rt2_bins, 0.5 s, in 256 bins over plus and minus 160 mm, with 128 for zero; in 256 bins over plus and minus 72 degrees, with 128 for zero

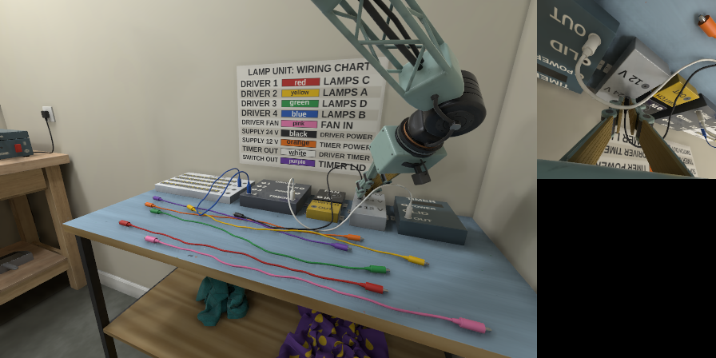R 928 -651 917, 61 35 -71, -50 87 1, 12. Camera 185 -648 1155, 89 36 -29, 38 -92 0

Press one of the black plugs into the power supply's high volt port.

0 128 128 119 128 128 128 255
